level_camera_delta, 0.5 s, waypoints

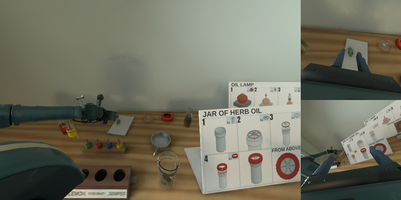R 503 191 -39, -39 7 92, 86 39 34, 110. L -218 417 532, 16 67 73, 98 0 -21, 35. Base. Head 30 30. Camera 500, 0 50 87, 100 0 0

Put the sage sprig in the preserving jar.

R500500500 L510498501493478502500 B500500500
